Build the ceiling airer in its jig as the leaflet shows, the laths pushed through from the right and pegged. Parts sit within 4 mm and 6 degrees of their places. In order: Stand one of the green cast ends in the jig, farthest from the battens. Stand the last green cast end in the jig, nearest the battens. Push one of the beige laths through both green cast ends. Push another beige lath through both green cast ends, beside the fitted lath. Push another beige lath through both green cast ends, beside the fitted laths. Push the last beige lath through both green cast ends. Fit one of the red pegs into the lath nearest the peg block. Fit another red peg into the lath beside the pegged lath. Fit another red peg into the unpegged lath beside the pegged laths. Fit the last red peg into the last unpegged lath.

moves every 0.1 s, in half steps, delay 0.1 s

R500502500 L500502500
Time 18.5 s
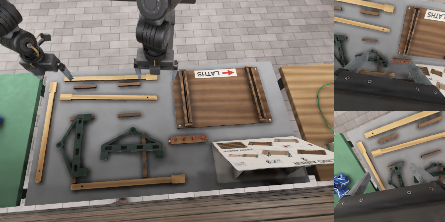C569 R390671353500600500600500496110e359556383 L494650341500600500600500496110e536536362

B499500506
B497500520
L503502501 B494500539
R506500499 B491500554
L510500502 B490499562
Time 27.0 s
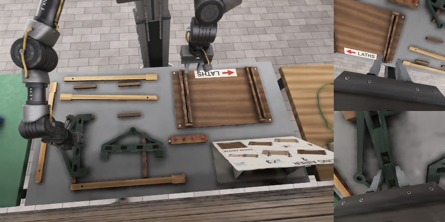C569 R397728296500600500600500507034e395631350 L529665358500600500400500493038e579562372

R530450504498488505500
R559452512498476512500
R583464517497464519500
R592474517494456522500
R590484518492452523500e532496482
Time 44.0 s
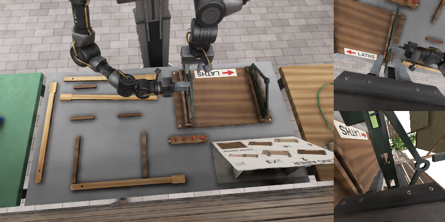C569 R531697358600501507501400500034e411678389 L530665358500600500400500493036e583571371

hold
hold
hold
R502498504
L500500500
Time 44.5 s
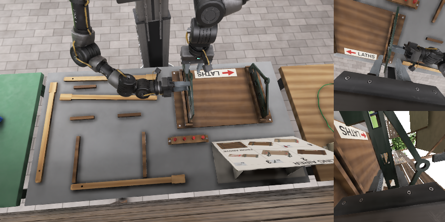C569 R531697358600501507501400500034e411678390 L529665358500600500400500493036e583571371

hold
hold
hold
hold
L499520503499498503500
L500536504499496503500
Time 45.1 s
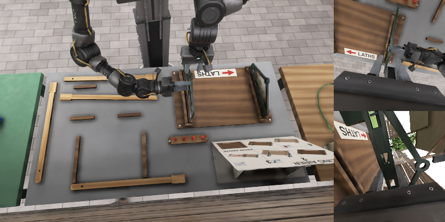C569 R531697358600501507501400500034e412678390 L530665358500600500400500493036e583571371

L500552504501496502500
L501554502501496502500
L499552503
L499546503
L499540503
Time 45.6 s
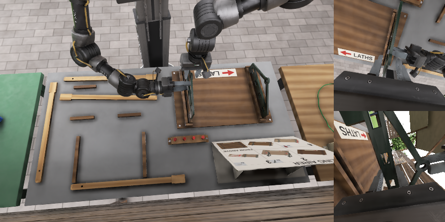C569 R531697358600501507501400500034e412678390 L530676358498600501400498490036e584580369

L499534503
L498520501
hold
hold
L501500502498500501464
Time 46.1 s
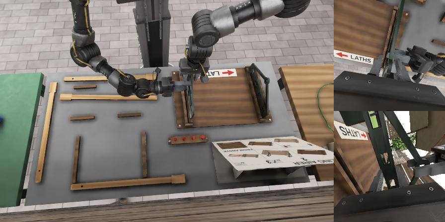C569 R531697358600501507501400500034e412678390 L529683358498600500400498490036e583586368

hold
hold
hold
hold
hold
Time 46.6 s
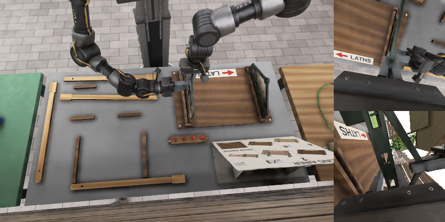C569 R531697358600501507501400500034e412678390 L530683358498600500400498490008e584586368

hold
hold
hold
R501500502499500498520
hold
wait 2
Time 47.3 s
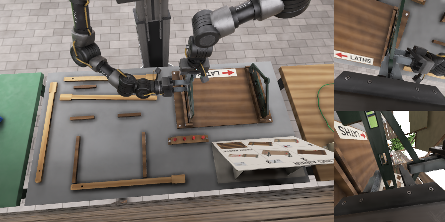C569 R531696358600500507500400500054e412678390 L529684358498600500400498490008e584586368

R494504501
R476502499
R455500502500498500500
R444492517497490503500
R444482537494476507500 L498500501
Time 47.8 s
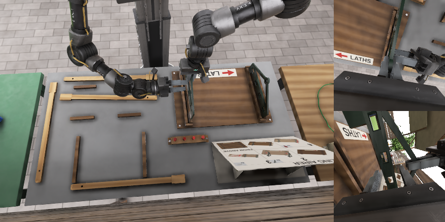C569 R525696359600500508500400500054e408678390 L530683358498600500400498490008e584586368

R438476553492460512500 L498520501501502497500
R428480561487446516497 L501544502501504497500e484522494
R419488559485438515500 L501554502501504497500e484532494
R414496552482434514500 L498546501499504498500
R415500545481434511500 L498526501
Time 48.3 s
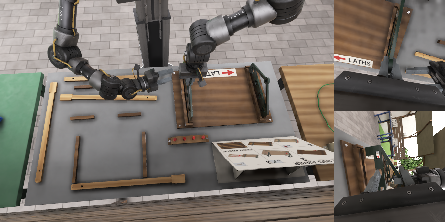C569 R508691372588514545509401512051e396666378 L529692358500600500400500493008e581591367

R418502542478434509500
R419504539477434508500e531418410
R420506537476434506500e538408412
R424508530475436502500e544402416
R426508525476436499500e556396422
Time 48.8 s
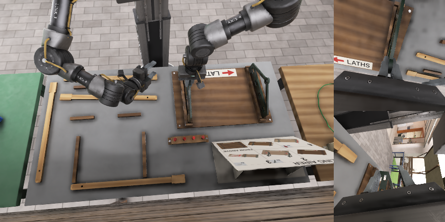C569 R487692381551531580502406535051e400647357 L529695358500600500400500493008e580594367

R429508522475436498500e565398429
R431510521474434496500e572406441
R436512519475436493500e574422455
R440512517476436491500e571438467
R443512514477436488500e569450477
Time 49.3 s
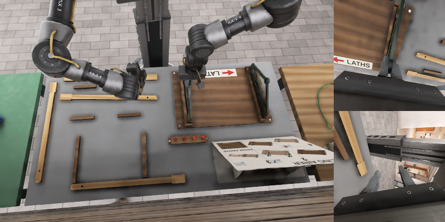C569 R471694386507548588475416548051e415624341 L529695358500600500400500493008e580594367

R446512512478436485500e567444480
R452512510480436485500e570448485
R456514510482438484497e561462491
R460514508485438480500
R464514507487438480500
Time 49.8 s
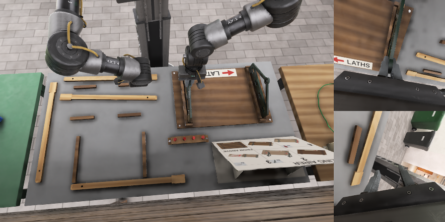C569 R458697389470563571440429537051e431612337 L529695358500600500400500493008e580594367

R469514504491436478500
R474514505492436477500
R480516504494438476500
R485516504497440477500
R489516505499438477500
